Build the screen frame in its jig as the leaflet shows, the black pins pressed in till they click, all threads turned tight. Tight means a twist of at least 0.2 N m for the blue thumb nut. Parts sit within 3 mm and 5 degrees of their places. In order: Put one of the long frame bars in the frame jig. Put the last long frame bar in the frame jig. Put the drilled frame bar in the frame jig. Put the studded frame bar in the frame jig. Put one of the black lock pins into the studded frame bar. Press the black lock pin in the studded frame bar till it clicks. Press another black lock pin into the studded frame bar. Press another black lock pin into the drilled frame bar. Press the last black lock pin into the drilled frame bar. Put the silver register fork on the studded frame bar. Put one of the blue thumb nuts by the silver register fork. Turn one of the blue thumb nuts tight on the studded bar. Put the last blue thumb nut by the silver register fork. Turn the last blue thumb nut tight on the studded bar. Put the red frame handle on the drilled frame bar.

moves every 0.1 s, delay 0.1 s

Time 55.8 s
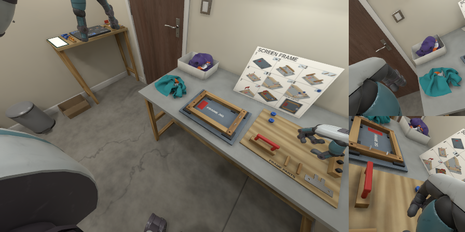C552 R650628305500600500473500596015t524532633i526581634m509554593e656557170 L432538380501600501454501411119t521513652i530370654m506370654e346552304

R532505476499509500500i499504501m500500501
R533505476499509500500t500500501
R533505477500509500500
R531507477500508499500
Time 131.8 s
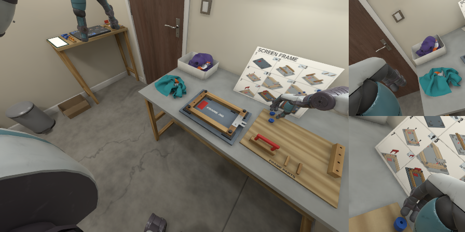C552 R652639364501600500512500599038t522529653i534587654m509587655e651535237 L432538380501600501454501411119t521513652i530370654m506370654e346553304

R501502494
R501502494
R501501494
R501500495
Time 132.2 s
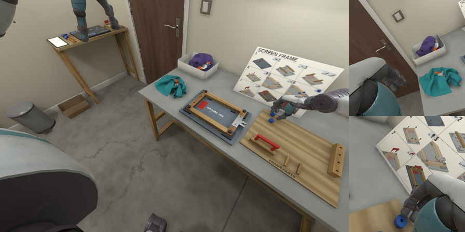C552 R652639362501600500512500599038t522529653i533587655m509587655e652534235 L432538380501600501454501411119t521513652i530370654m506370654e346553304

R501498496
R500496498
R498494503
R494496512
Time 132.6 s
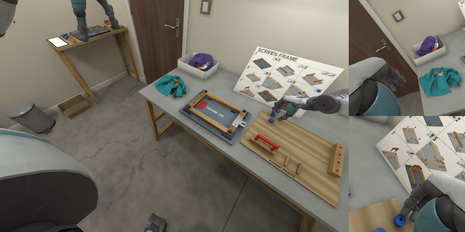C552 R652638361501600500512500599038t522529653i533587655m509587655e653534233 L432538380501600501454501411119t521513652i530370654m506370654e346553304

R492499517500500501500
R494501512
R498500505
hold
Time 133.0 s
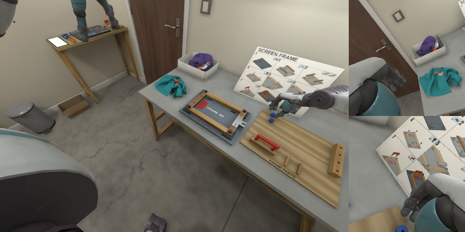C552 R650638366500600499512501599038t522529653i533587655m509587655e651535237 L432538380501600500454501411119t521513652i530370654m506370654e346552304

hold
hold
R501506498
R501512497500500499500t500502500i500497500m500498500e500503500
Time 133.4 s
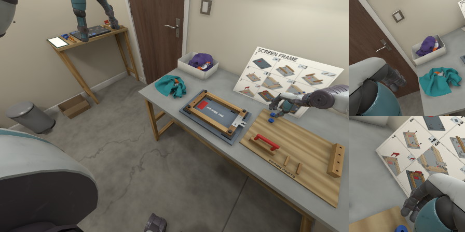C552 R650638366500600500512500599038t522529653i533587655m509587655e651535237 L432538380501600501454501411119t521513652i530370654m506370654e346553304

R501515497t500506500i500494500m500495500e499503503
R501511499i500494500m500495500
R501507500t500505500i500494500m500494500
Rt500505500i500494500m500494500
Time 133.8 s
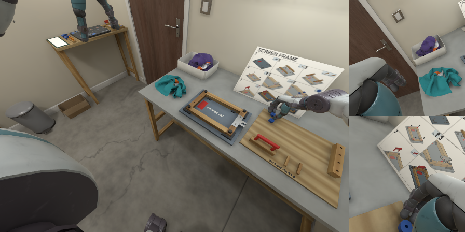C552 R650643365500600500512500599028t522534653i533582655m509583655e651536238 L432538380501600501454501411119t521513652i530370654m506370654e346552304

Rt500504500i500494500m500494500
Rt500505500i500494500m500494500
Rt499500500i500499500m500494500
Rt500503499i500497499m500499499
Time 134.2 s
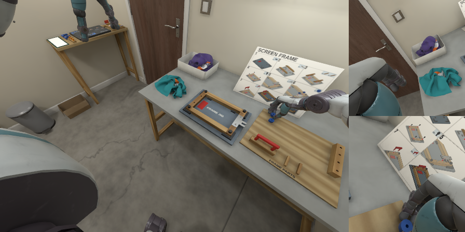C552 R650643365500600500512500599020t522536654i534577656m509576655e651536238 L432538380501600501454501411119t521513652i530370654m506370654e346553304

Rt500507498i500496498m500498498
Rt501512497i499494498m500497498
R500501500
hold
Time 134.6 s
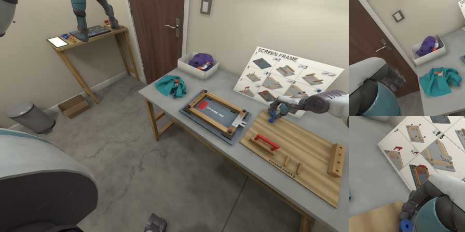C552 R650643365500600500512500599018t521537653i534576655m509575654e651536238 L432538380501600501454501411119t521513652i530370654m506370654e346553304

R500497500
R500492500
R500485500i499494498
R500482500t501511497
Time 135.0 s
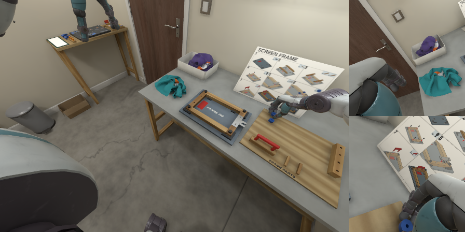C552 R650641365501600500512500599018t521537653i534576655m509575654e651536237 L432538380501600501454501411119t521513652i530370654m506370654e346552304

R500487500m499496498
hold
Rt501511497i499493498
hold
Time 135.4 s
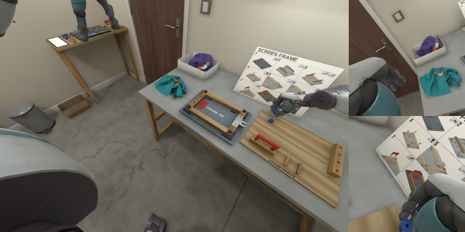C552 R651637365501600500512500599018t522538653i534576655m508575654e652534236 L432538380501600501454501411119t521513652i530370654m506370654e346553304

hold
Rt501512497m500495498
R499499500i499492498
hold
hold
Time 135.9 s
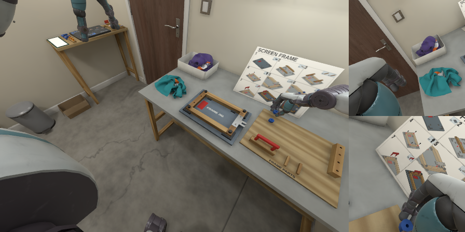C552 R650637365501600500512500599017t522538653i534576655m509575654e652534236 L432538380501600501454501411119t521513652i530370654m506370654e346552304

hold
R495495499500490500500
R489491498500481500500
R485491498500475500500
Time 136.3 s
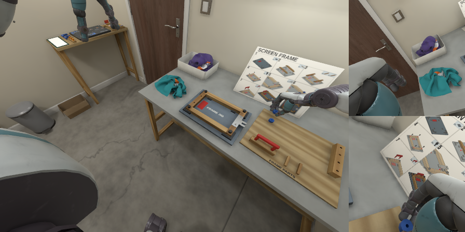C552 R649635365501600500502500600017t522538653i534576655m509575654e652534236 L432538380501600501454501411119t521513652i530370654m506370654e346552304

R483494497500472501500
R482495497499469501500
R481495497499467501500
R478495497500465501500e494520512
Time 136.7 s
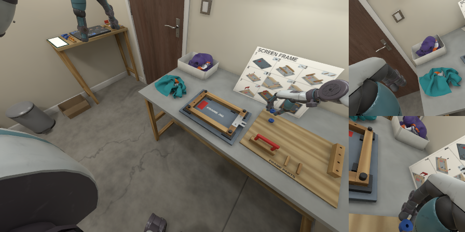C552 R642632364501600499462501592017t522538653i534576655m509575654e652542234 L432538380501600501454501411119t521513652i530370654m506370654e346553304

R478496496500465501500e492516517
R478496497500464500500e489512523
R478497497499464500500e486510527
R478497497499465500500e485507530
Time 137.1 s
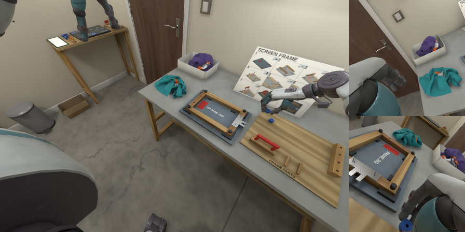C552 R633631362501600501421501561017t522538653i534576655m509575654e649549240 L432537380501600501454501411119t521513652i530370654m506370654e346552304

R478497497499465500500e483505532
R478497497499464500500e481503534
R478497497499464500500e479501535
R478498496498465500500e478501534
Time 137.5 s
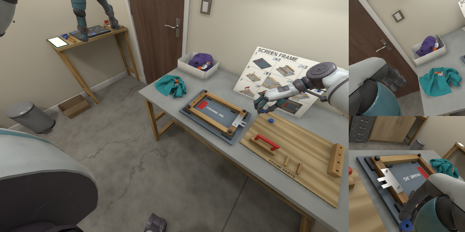C552 R624629361501600502401501514017t522538653i534576655m509575654e643552252 L432538380501600501454501411119t521513652i530370654m506370654e346552304

R478497496498465500500e478499532
R478499496499465499500e478498533
R479499497499464499500e477496530
R479498497499464499500e477495528
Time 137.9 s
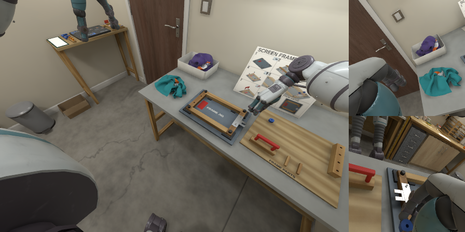C552 R615629359500600502407501464017t522538653i534576655m509575654e634552264 L432538380501600501454501411119t521513652i530370654m506370654e346552304

R478499496499465499500e480496524
R478498497499465499500e480494522
R478499497499465499500e481494521
R479500497499465499500e483493518
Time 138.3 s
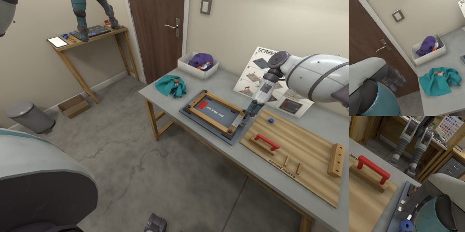C552 R605628358499600502437501423017t522538653i534576655m509575654e626550274 L432538380501600501454501411119t521513652i530370654m506370654e346553304

R479502496499465499500e485494515
R481502497499469499500e487494513
R484503498500474499500
R490505497500483499500
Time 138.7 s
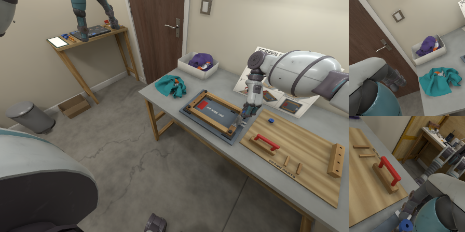C552 R597629357499600501479501402017t522538653i534576655m509575654e620547280 L432538380501600501454501411119t521513652i530370654m506370654e346552304

R496502499
hold
R500501500499500500500
hold
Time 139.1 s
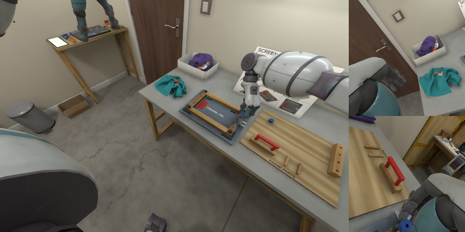C552 R595629356500600501489501401017t522538653i534576655m509575654e619547282 L432538380501600501454501411119t521513652i530370654m506370654e346552304

R500500500
R500501500
R501504501
R501506500
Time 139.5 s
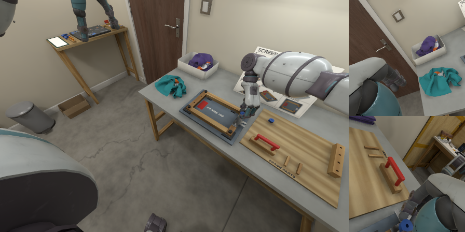C552 R595630356500600500490500401017t522538653i534576655m509575654e619547282 L432538380501600501454501411119t521513652i530370654m506370654e346552304

R500505499
R499504499t502512497i498491497m500496499
R499505500
R500504501
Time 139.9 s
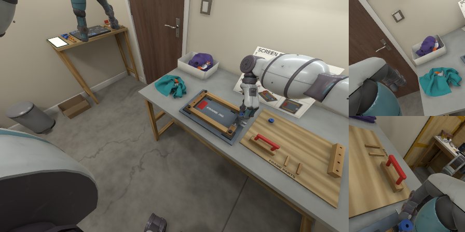C552 R595632356500600500490500401017t522538653i534576655m509575654e618548282 L432538380501600501454501411119t521513652i530370654m506370654e346553304

hold
hold
R500500500
R500502500
R500503500499504500500
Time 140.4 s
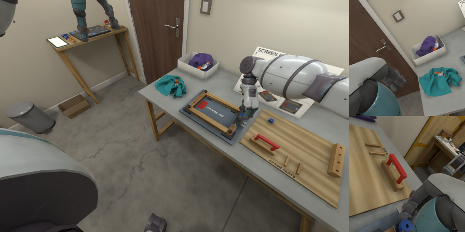C552 R595633356500600500490500401017t522538653i534576655m509575654e618549282 L432538380501600501454501411119t521513652i530370654m506370654e346552304

R500502500499524500500e504506496
R500501500500546500500
R501501499500558500500e526511474
R502501499500561501500
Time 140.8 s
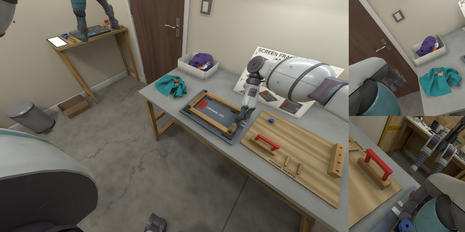C552 R595634356501600500448500415017t522537653i534575655m509575654e621552280 L432538380501600500454501411119t521513652i530370654m506370654e346553304

R501500499501561501500e540507454
R501500499501561501500e542503447
R500500499501560501500
R500500499501558502500e536496445
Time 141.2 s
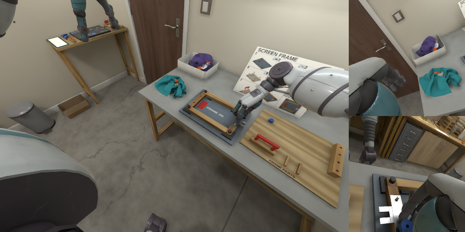C552 R595634357502600499401502486018t521537653i534575655m509575654e635554263 L432538380501600501454501411119t521513652i530370654m506370654e346553304

R500500499501551502500
R499500499501544502500e522487462
R499500499502539501500
R499500499502534501500
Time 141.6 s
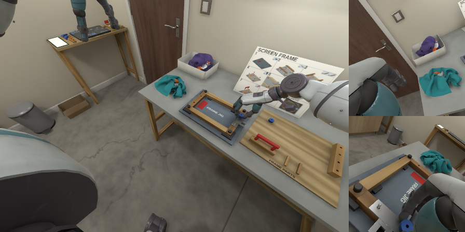C552 R595633356500600498416501554018t521537653i534575655m509575654e647550245 L432537380501600501454501411119t521513652i530370654m506370654e346552304

R499499500501529501500e508478485
R500500500501526500500
R500500501501525499500
R500500500500525500500e502488496
